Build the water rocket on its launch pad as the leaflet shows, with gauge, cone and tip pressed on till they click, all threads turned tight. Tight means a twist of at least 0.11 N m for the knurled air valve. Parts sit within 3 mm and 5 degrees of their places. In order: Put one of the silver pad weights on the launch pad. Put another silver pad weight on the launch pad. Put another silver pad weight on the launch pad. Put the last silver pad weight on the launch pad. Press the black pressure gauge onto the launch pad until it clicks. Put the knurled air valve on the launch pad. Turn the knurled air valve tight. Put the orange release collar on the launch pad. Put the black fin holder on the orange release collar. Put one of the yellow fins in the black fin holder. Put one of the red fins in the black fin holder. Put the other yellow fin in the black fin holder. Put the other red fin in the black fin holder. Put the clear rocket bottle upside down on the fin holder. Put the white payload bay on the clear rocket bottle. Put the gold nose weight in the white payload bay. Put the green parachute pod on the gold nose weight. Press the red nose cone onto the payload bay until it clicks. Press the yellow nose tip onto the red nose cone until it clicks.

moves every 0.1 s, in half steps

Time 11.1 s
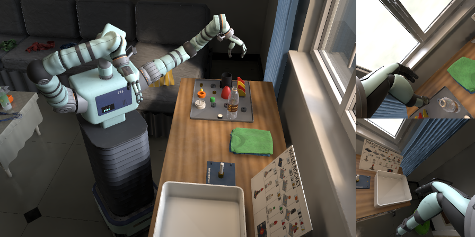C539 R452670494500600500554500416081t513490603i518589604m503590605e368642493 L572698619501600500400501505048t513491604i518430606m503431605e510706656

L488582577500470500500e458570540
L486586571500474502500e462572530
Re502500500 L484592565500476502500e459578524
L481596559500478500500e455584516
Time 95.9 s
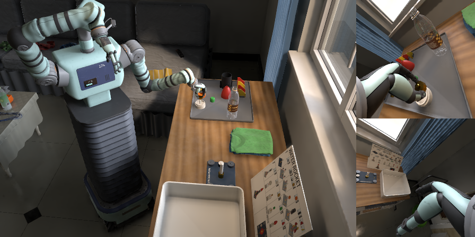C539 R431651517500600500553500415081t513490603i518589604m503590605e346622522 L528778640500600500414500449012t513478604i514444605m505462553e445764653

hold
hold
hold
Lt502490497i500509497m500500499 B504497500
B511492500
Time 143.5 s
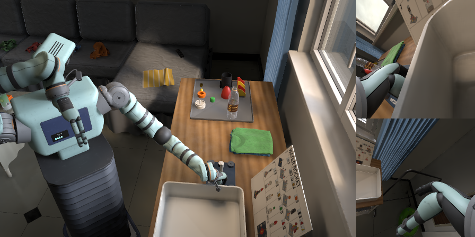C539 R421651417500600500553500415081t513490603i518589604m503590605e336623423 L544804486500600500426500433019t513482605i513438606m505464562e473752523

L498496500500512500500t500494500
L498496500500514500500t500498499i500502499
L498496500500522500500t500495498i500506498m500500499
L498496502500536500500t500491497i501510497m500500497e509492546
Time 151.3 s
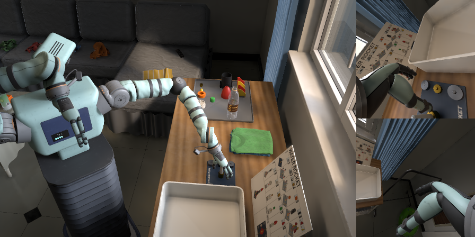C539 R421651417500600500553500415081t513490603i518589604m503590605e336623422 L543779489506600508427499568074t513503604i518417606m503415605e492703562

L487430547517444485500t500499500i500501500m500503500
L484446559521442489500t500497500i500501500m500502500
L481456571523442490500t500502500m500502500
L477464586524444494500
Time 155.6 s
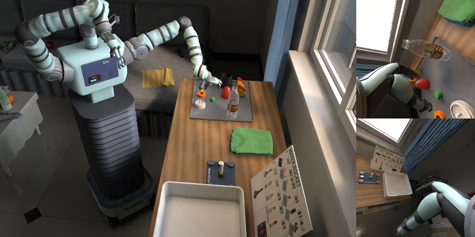C539 R433650527500600500553500415081t513490603i518589604m503590605e348623530 L546762641493590543401499485070t512502605i518419606m504419605e502673670

B494505500
hold
hold
hold
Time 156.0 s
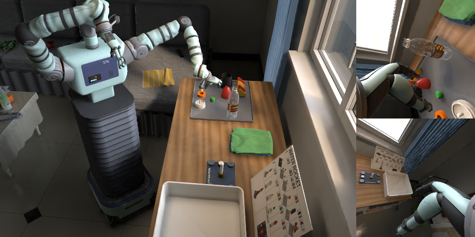C539 R433651527500600500553500415081t513490603i518589604m503590605e348623532 L546762641493590543401500485070t512502605i518419606m504419605e503673672

hold
hold
hold
hold
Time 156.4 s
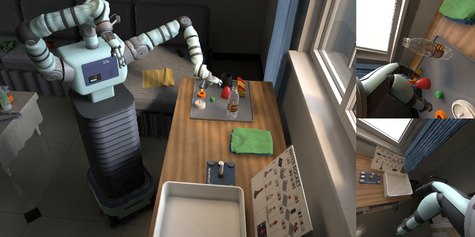C539 R434650527500600500553500415081t513490603i518589604m503590605e349623532 L546762641493590543401499485070t512502605i518419606m504419605e503673671

hold
L491496521502494500500
L485498551506486500500
L477504580508480501500
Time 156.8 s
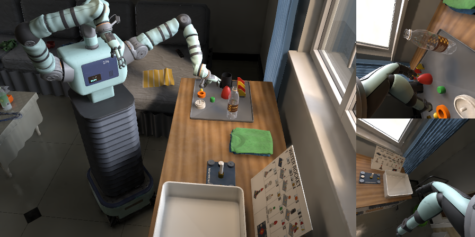C539 R434651527500600500553500415081t513490603i518589604m503590605e349623532 L544762649490589545402500478070t512502605i518419606m504419605e502669670

L470510598508478503500
L469518604508480501500
L471528602508482501500
L472544594506486502500
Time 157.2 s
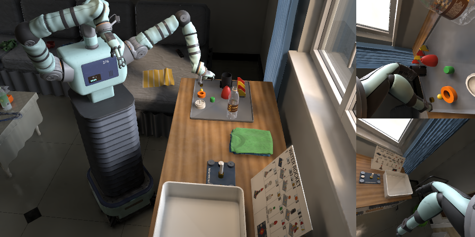C539 R433651527500600500553500415081t513490603i518589604m503590605e349623532 L538768671482586548407500464070t512502605i518419606m504419605e501663667

L474560586504490502500
L478576570504494500500
L481590549
L486590531
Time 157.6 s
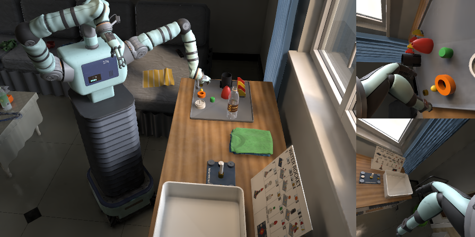C539 R434651527500600500553500415081t513490603i518589604m503590605e349623532 L534787685479585549408500460070t512502605i518419606m504419605e501679677

L493580514500500500500
L496558504
L496536498
L498516498
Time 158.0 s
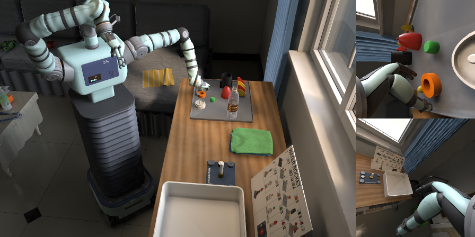C539 R434651527500600500553500415081t513490603i518589604m503590605e349623532 L533799686478584549408500460070t512502605i518419606m504419605e499695682

hold
hold
hold
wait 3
L498496498
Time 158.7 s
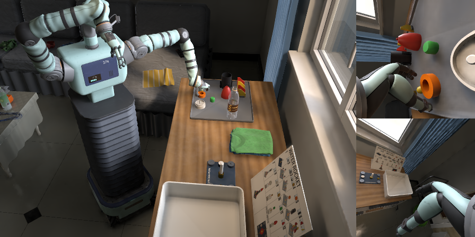C539 R434651527500600500553500415081t513490603i518589604m503590605e349623532 L534799686479585549408500460070t512502605i518419606m504419605e499695683

hold
L498496500
hold
L498498500
L498508500
L500518500
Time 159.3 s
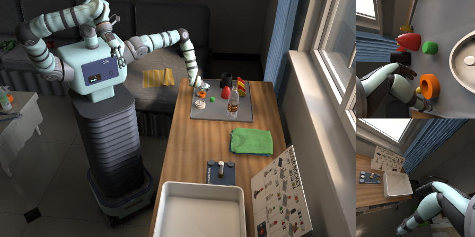C539 R433651527500600500553500415081t513490603i518589604m503590605e349623532 L534800686479585549408500460070t512502605i518419606m504419605e499697683

L500522500
L498524500
L498516500
L498508500500500498500
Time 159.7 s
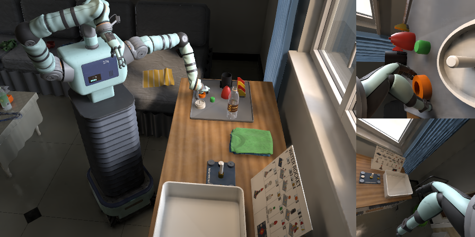C539 R434651527500600500553500415081t513490603i518589604m503590605e349623532 L534805686479585549408500460070t512502605i518419606m504419605e498703683

L496502500
hold
hold
hold
Lt500495500i500504500m500506500
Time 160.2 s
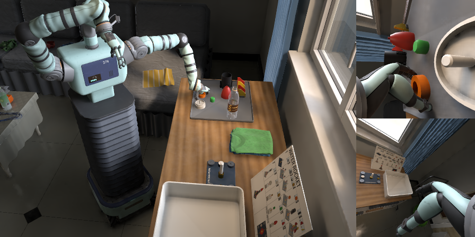C539 R433651527500600500553500415081t513490603i518589604m503590605e349623532 L534806686479585549408500460070t512502605i518419606m504420605e498703683

Lt500490500i500510500m500511500
Lt500489500i500511500m500512500
Lt500492500i500509500m500505500
Lt500497500i500504500m500504500
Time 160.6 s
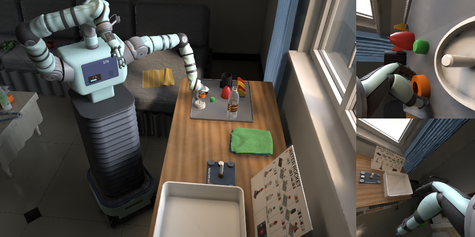C539 R434651527500600500553500415081t513490603i518589604m503590605e349623532 L534806686479585549408500460050t513493605i518431606m504430605e498703683

Lt500499500i500500499m500501500
Lt500493500i500503500m500503500
Lt501487499i500506500m500504499
Lt501487499m500505499
Lt501486499i500509499m500507499
Lm500508499
hold
Lt500486498
